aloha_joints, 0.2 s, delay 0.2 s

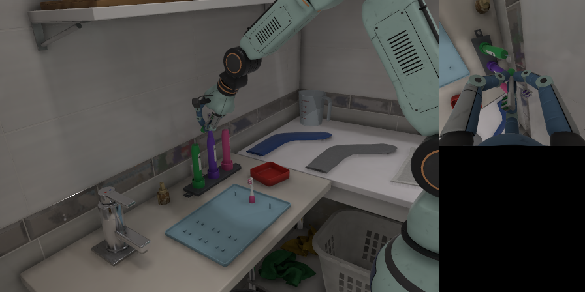R joints 1 17 104 -1 15 40, 610 -18 222, 59 -2 -80, 61 -63 47, 6, tips 0 -12 145, 9 5 144, -8 5 144. Torso joints 292. Base. Camera -75 696 573, 61 -69 -39, -76 -65 -6
[0.026, 0.299, 1.819, -0.026, 0.270, 0.692, 0.04, 0.000, -0.012, 0.145, 0.009, 0.005, 0.144, -0.008, 0.005, 0.144, 0.292, 0.000, 0.000, 0.000]

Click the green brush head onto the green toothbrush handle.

[-0.006, 0.567, 1.246, 0.015, 0.922, 0.954, 0.12, 0.000, 0.012, 0.130, -0.015, -0.011, 0.123, 0.015, -0.011, 0.124, 0.292, 0.000, 0.000, 0.000]
